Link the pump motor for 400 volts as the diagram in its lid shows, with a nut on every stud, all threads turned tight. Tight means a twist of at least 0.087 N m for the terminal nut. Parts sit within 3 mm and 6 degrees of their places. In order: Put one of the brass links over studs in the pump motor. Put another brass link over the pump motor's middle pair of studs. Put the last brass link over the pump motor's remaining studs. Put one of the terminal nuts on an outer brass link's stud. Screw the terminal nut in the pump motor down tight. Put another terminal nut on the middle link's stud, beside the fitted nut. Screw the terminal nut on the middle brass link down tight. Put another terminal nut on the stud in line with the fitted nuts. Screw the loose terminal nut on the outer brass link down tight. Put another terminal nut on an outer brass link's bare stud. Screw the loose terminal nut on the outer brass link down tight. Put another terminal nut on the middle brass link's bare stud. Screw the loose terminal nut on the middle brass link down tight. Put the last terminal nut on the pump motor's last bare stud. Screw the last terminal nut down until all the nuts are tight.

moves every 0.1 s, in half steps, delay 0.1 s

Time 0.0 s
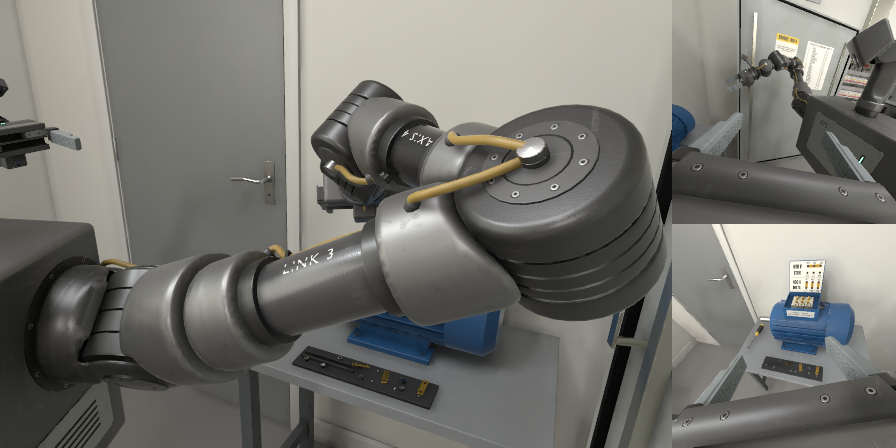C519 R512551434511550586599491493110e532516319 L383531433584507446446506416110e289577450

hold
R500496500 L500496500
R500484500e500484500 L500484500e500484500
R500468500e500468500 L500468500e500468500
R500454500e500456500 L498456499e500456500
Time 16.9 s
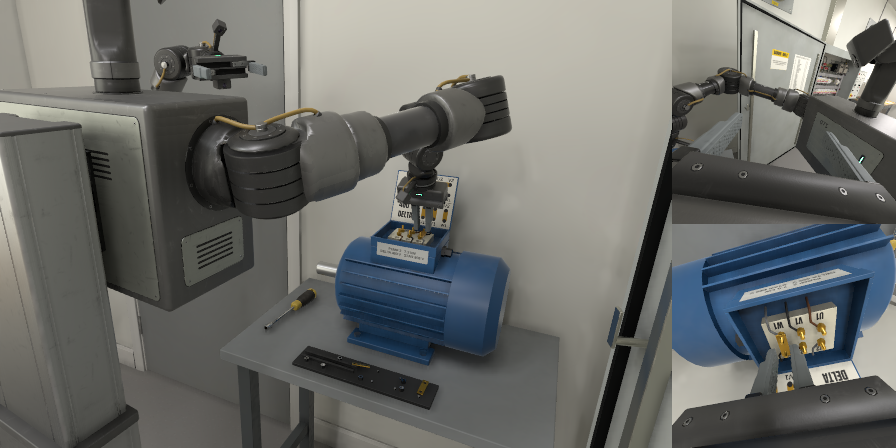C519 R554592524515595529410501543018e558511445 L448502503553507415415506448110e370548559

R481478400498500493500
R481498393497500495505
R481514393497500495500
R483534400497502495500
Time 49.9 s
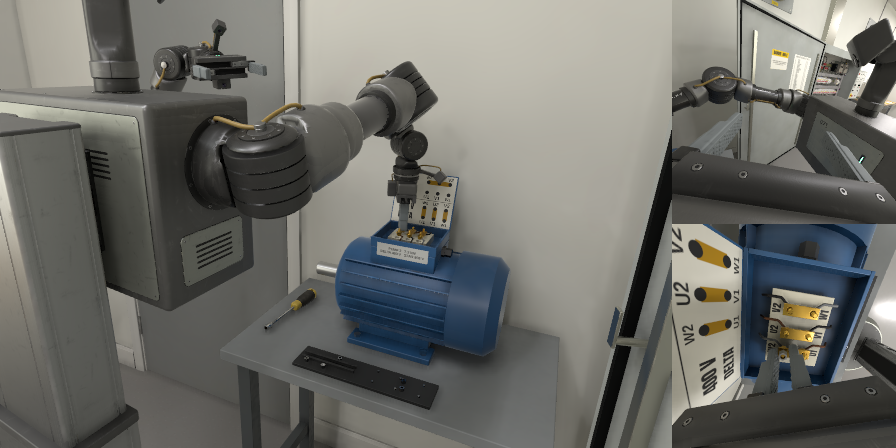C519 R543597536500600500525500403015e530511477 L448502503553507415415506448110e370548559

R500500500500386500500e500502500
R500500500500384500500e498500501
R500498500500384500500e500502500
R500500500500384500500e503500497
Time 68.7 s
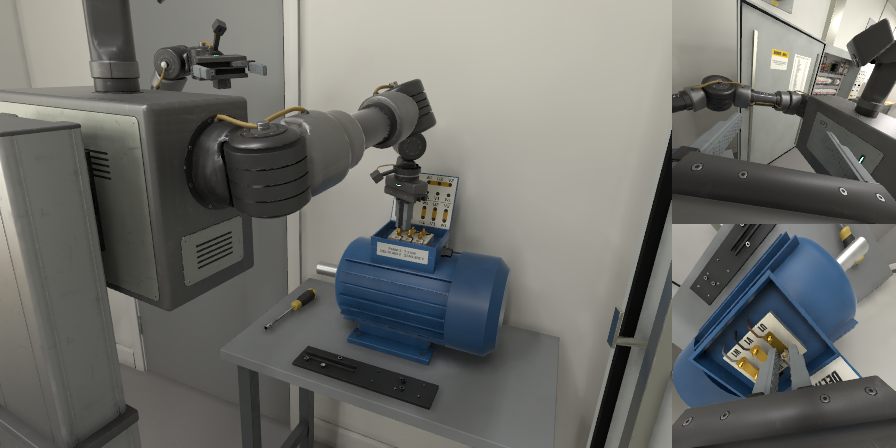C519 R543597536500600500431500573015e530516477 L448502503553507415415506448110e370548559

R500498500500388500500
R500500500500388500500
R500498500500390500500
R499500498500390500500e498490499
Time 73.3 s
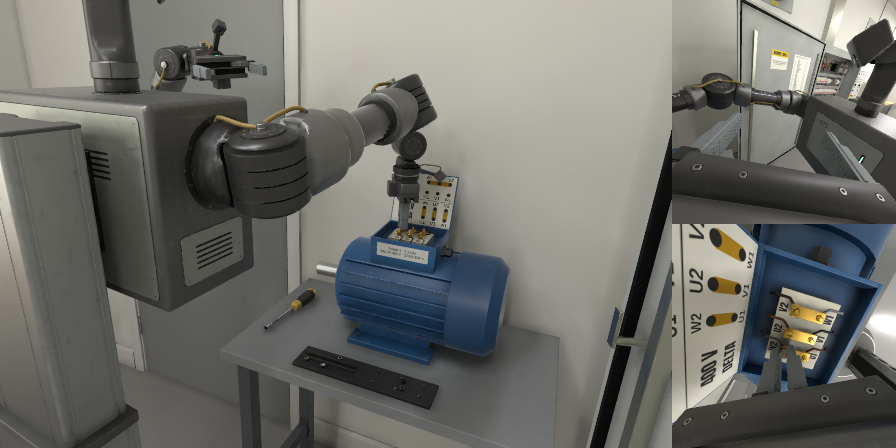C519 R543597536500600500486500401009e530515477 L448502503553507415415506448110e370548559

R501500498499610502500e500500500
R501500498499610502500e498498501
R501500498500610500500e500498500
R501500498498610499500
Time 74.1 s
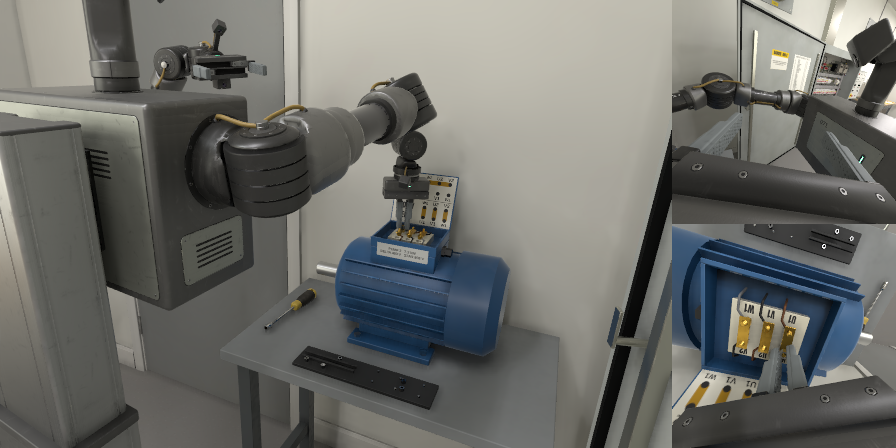C519 R543597537500600500401500514009e530515477 L447502503553507415415506448110e370548559

R499500498500536500500
R499500498500514500500
hold
hold
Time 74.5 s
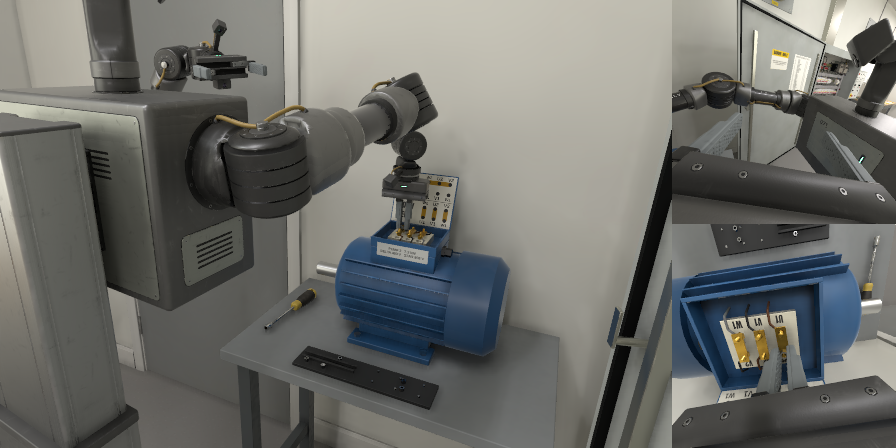C519 R543597536500600500406500535009e531515477 L448502503553507415415506448110e370548559

R501500498499500502510
R501500498499500502506
hold
hold
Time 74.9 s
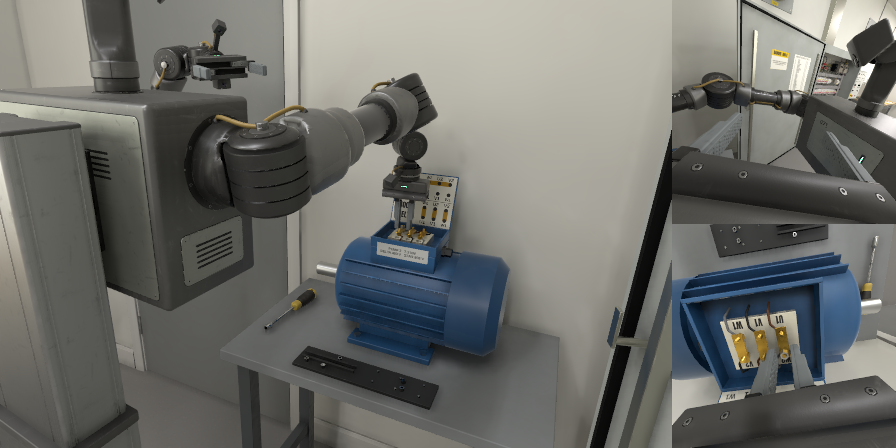C519 R544597536500600500407500535018e530515477 L448502503553507415415506448110e370548559

hold
hold
R499488498
R498470493501500498500
R496462476505500497500
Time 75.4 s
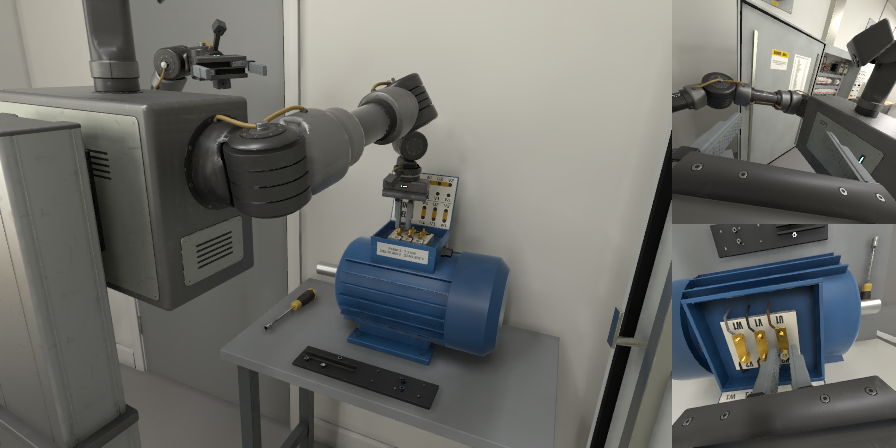C519 R543596536500600500407500536015e531513476 L448502503553507415415506448110e370548559

R490464450510498492500
R488472427515496490500
R484478413520494489500e591470390
R481488406520494489504e574468393
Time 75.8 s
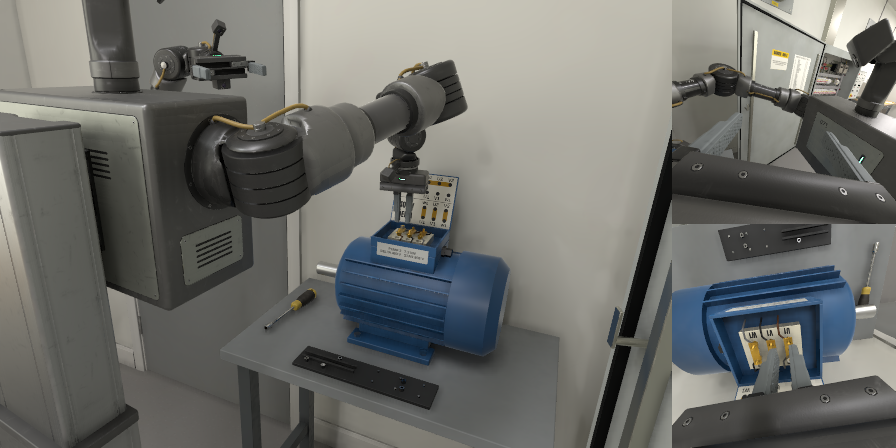C519 R541589525506599508406503534015e549507458 L448502503553507415415506448110e370548559

R479500399520496489500e559476402
R480516397518496488500
R484534403513498491500
R490552406510500492500
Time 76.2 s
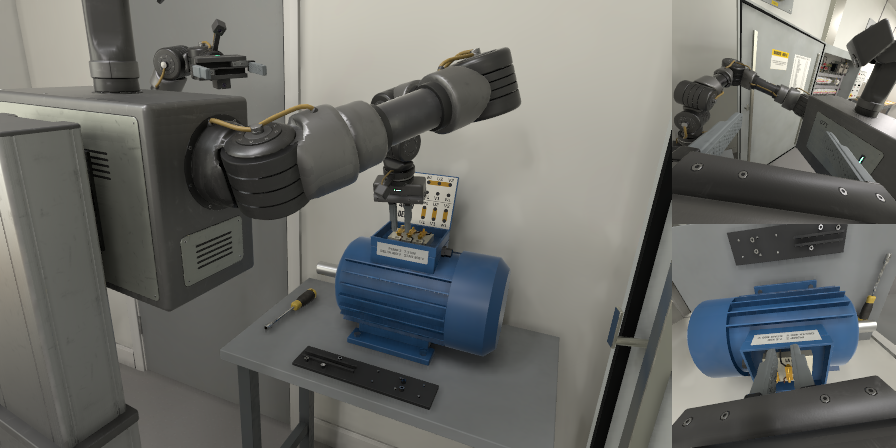C519 R537590504515596523405507532019e560505439 L447502503553507415415506448110e370548559

R493570417507504496500
R497582427505506497500
R500590438501506498500e517558482
R502596445500508500500e515564481
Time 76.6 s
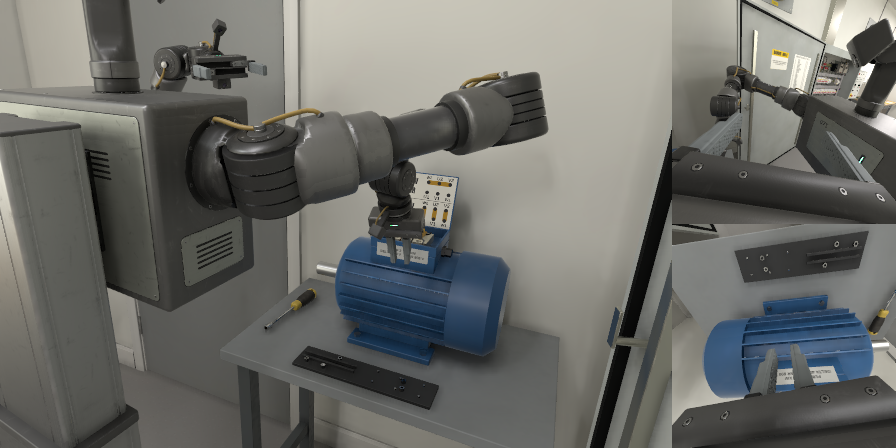C519 R536605487519594527407508535019e565516432 L448502503553507415415506448110e370548559

R503600451499508502500e513568483
R504602453499508502500e512578476
R507602458501506502500e514580464
R506604462503506505500e509578457
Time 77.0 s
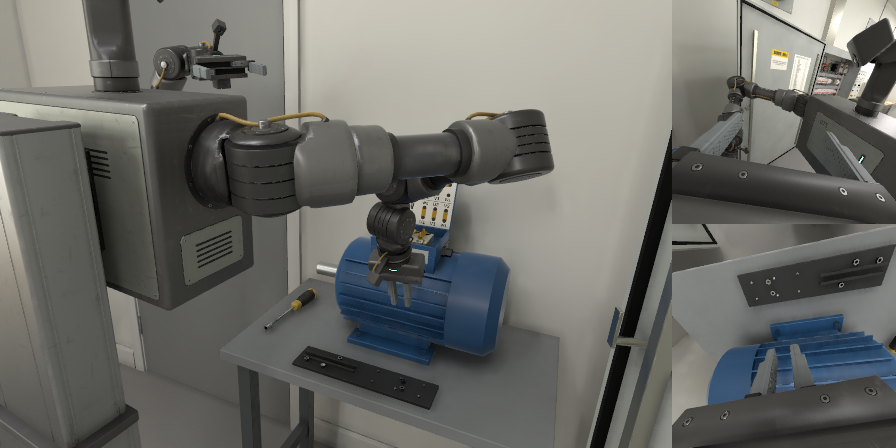C519 R537626477519595526409508540019e568532427 L448502503553507415415506448110e369548559

R506604469503504505500
R507598475503502505500
R507586481504502507500
R506568487505500505500
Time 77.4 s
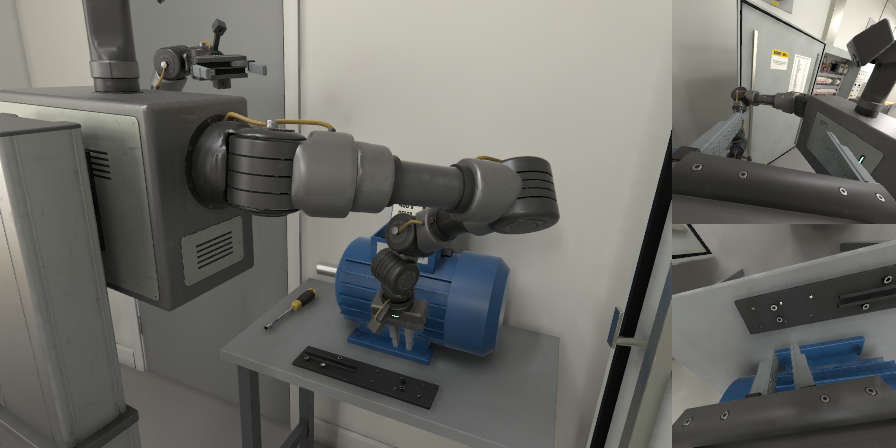C519 R538648471517595527410504543019e568547418 L448502503553507415415506448110e370548559

R503544495505500503500
R501526498503500503500
R500510500
hold
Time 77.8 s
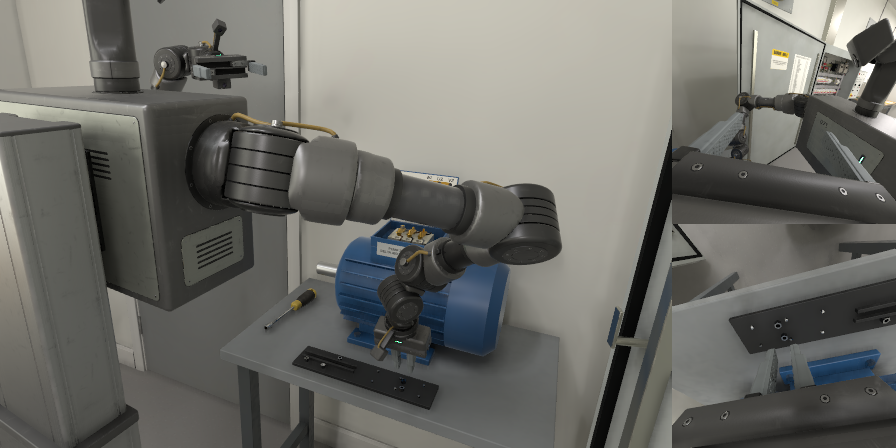C519 R539657470514595529410500543019e568552415 L448502503553507415415506448110e370548559

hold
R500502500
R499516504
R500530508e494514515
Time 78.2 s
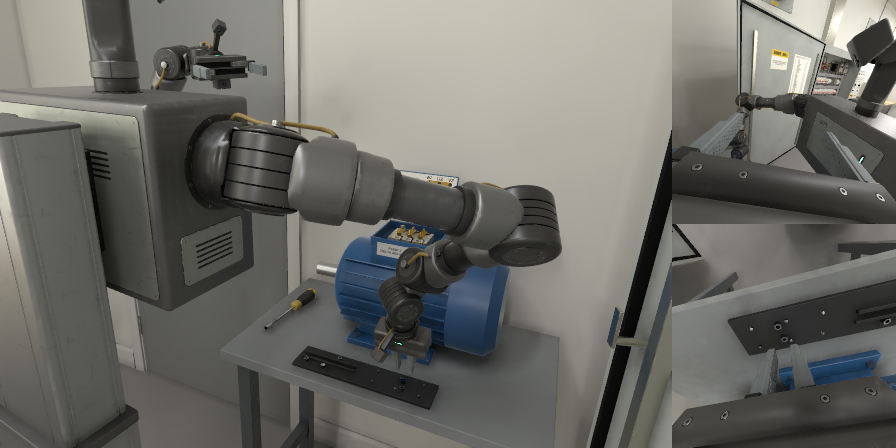C519 R539658470514595529410500543019e568553415 L448502503553507415415506448110e370548559

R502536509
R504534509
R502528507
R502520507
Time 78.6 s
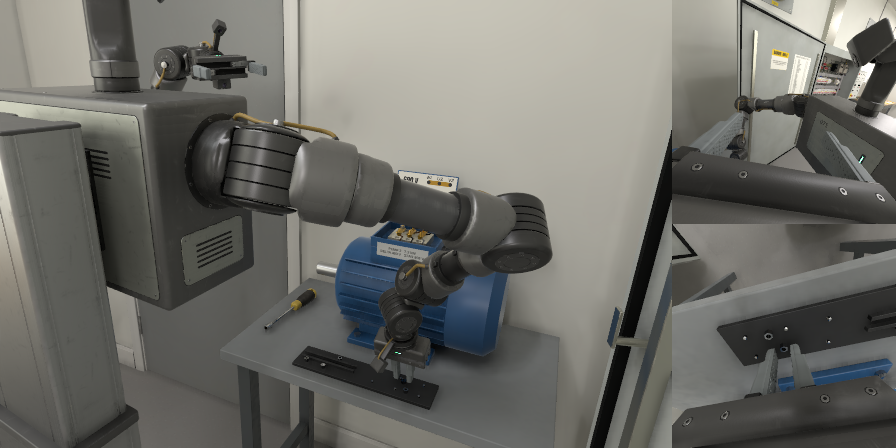C519 R540665472514595529410500543019e566557418 L448502503553507415415506448110e370548559

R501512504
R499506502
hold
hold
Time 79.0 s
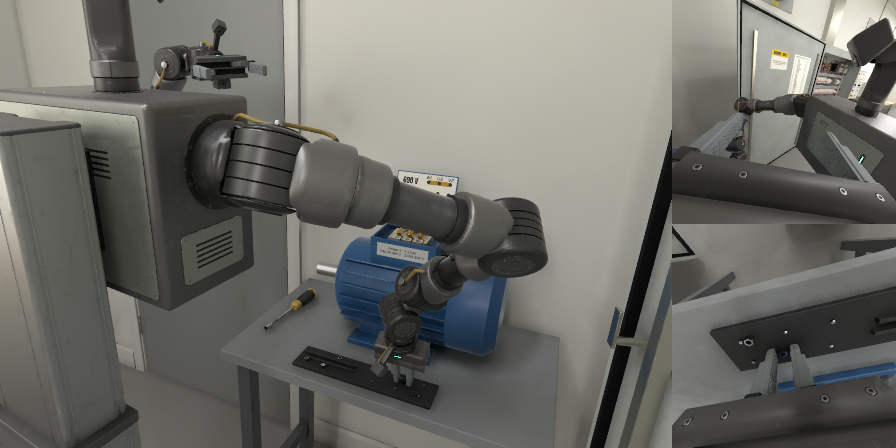C519 R540667472514595529410500543019e565558418 L448502503553507415415506448110e370548559

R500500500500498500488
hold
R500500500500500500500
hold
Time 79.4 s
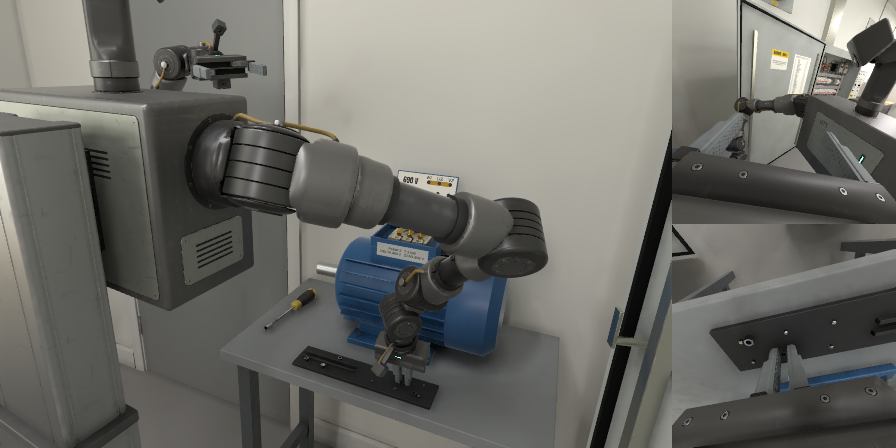C519 R540667473514595530410500543009e565558418 L448502503553507415415506448110e370548559

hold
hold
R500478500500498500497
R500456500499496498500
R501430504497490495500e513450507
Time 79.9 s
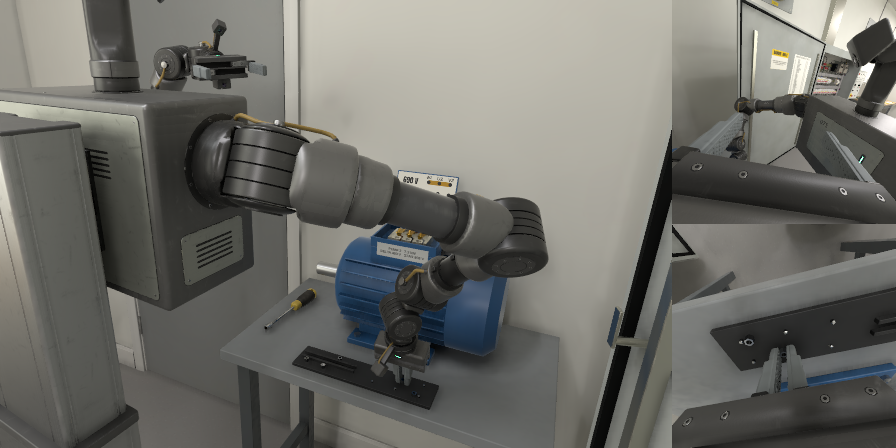C519 R540664473514594530409500542009e566555417 L448502503553507415415506448110e370548559

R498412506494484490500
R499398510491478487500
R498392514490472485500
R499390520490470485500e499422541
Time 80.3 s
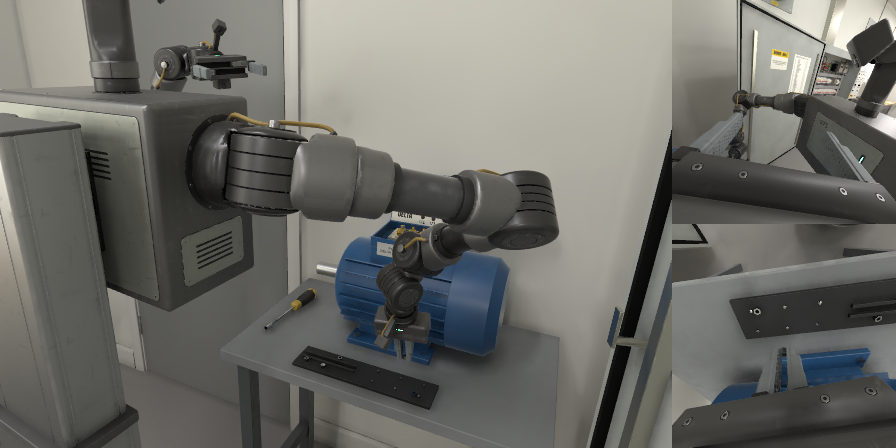C519 R540645474517595528405508529009e568542422 L448502503553507415415506448110e370548559

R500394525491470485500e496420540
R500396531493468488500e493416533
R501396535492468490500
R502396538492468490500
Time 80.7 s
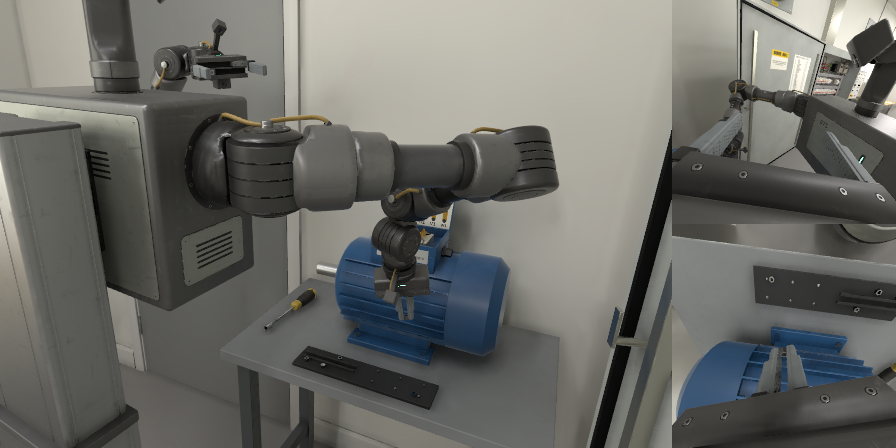C519 R540623480519594527402518506009e567525428 L448502503553507415415506448110e370548559

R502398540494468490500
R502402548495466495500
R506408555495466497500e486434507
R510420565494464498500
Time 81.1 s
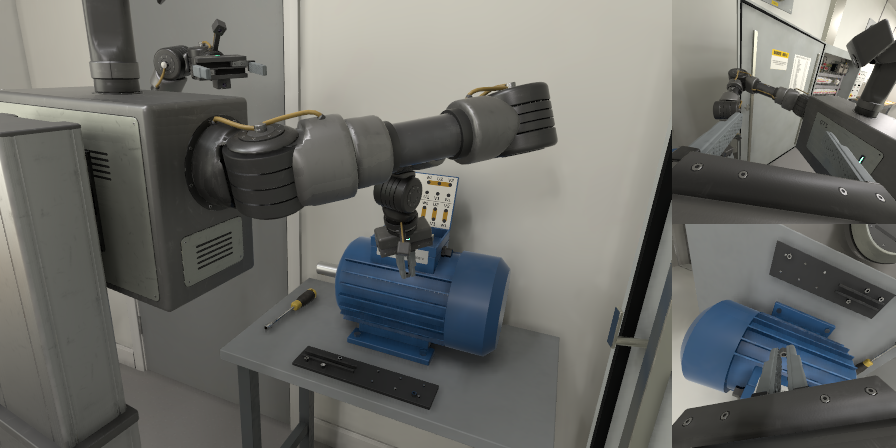C519 R541599490517595528405524479009e565510429 L448502503553507415415506448110e370548559

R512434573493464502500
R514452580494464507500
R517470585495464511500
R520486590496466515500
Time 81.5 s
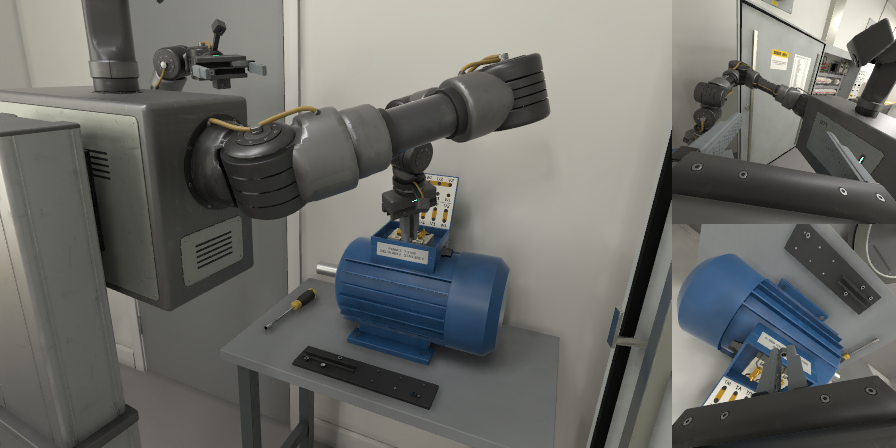C519 R543589507506596526413518454009e562505435 L447502503553507415415506448110e370548559

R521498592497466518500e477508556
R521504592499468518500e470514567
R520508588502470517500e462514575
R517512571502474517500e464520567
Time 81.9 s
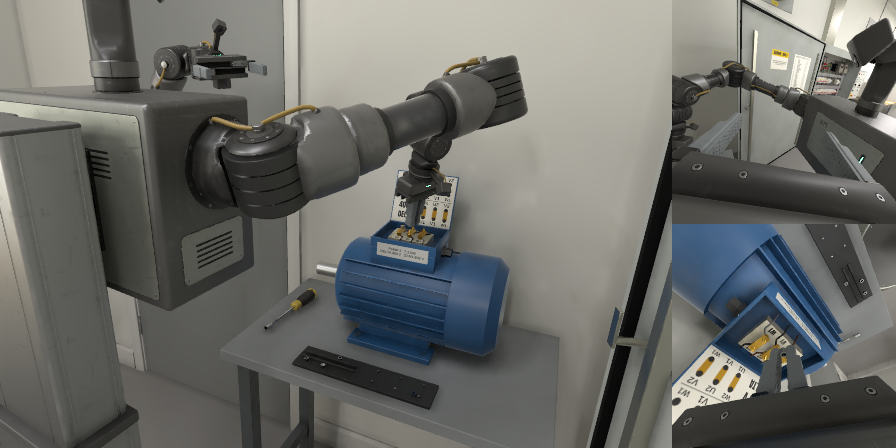C519 R547588524489596524423507436009e555508449 L448502503553507415415506448110e370548559

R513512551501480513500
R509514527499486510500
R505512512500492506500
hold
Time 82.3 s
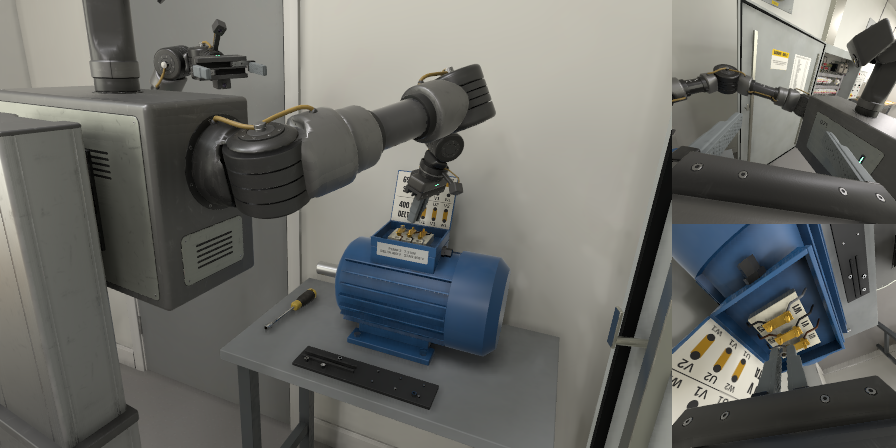C519 R549591533476595521433500426009e550511458 L448502503553507415415506448110e370548559

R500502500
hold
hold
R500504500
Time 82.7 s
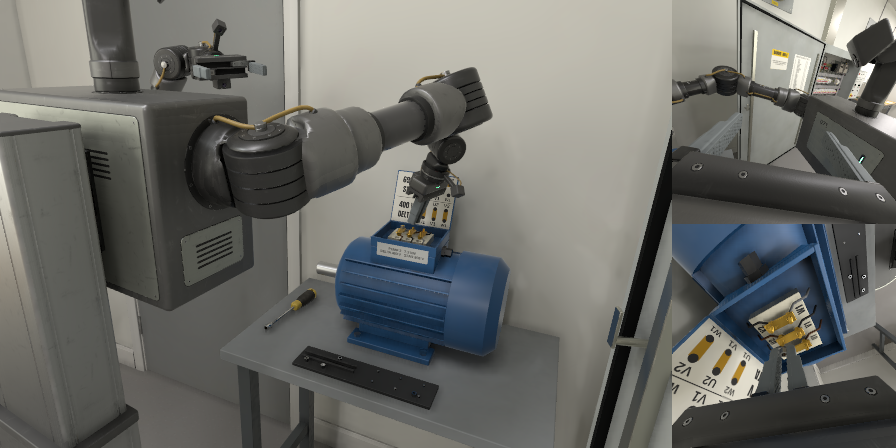C519 R549592533476595522433500426009e550512458 L448502503553507415415506448110e370548559

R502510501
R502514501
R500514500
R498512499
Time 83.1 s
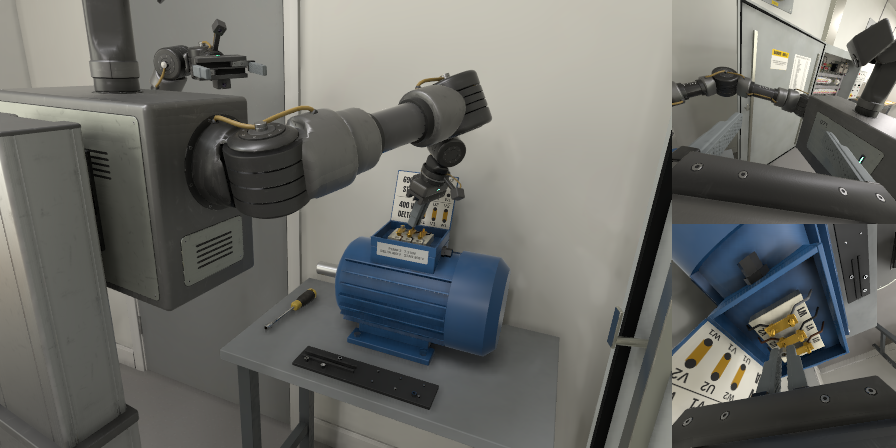C519 R550594534476595522433500426009e550513458 L448502503553507415415506448110e370548559

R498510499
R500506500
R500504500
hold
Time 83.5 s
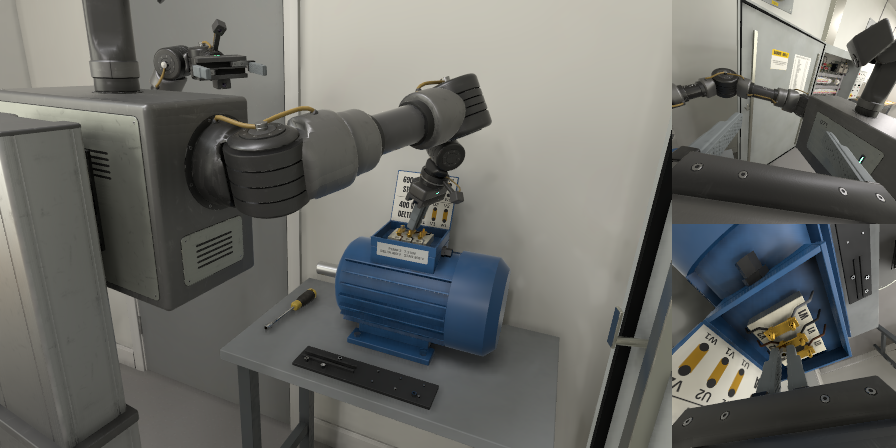C519 R549596534476595522433500426009e550514458 L448502503553507415415506448110e370548559

hold
hold
R500502500500500500506
hold
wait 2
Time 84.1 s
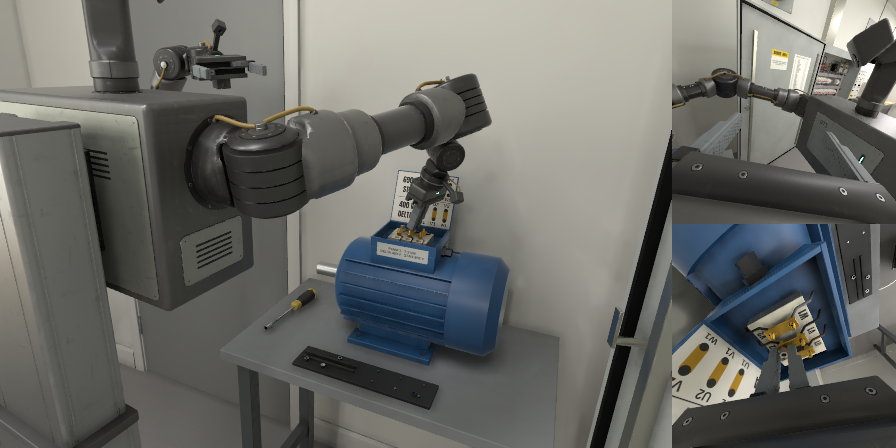C519 R549596534476595522433500426015e550514458 L448502503553507415415506448110e370548559

R500502500495500497500
R501502498487500486500
R498502499483500479500
R498502499479500478500
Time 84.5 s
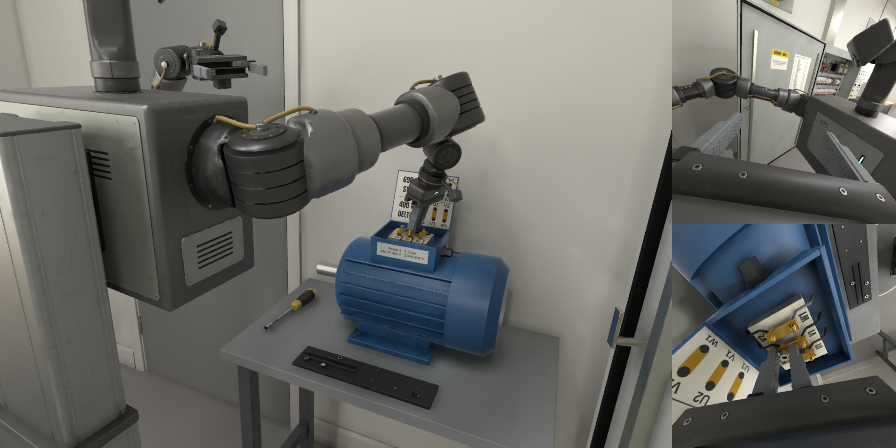C519 R550596534484598515433500426015e545513464 L448502503553507415415506448110e370548559

R498504499479500478500
R500504500479500476500
R502502499485476479500
R501500498492432490500e472498521
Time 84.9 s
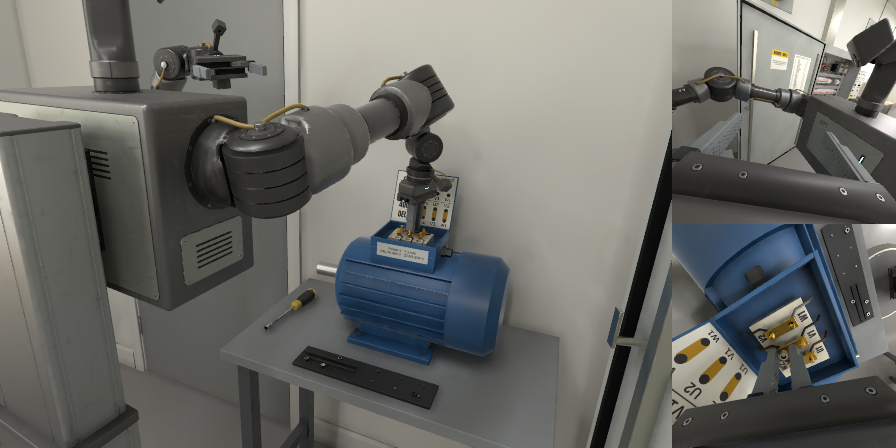C519 R550597534500600500442500418015e534511474 L447502503553507415415506448110e370548559

R501498498499398498500e492500506
R501500498500386500500
R502500501502384501500e502500499
R500500500500386500500e502504499
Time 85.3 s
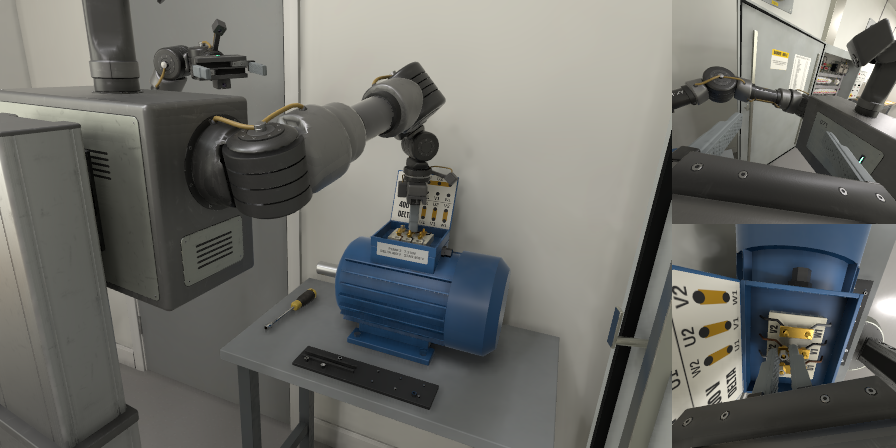C519 R550597533500600500520500402015e533511475 L448502503553507415415506448110e370548559

R500502500500386500500e502504499
R500500500500386500500e500500500
R500498500500384500500e503500497
R500498500500386500500
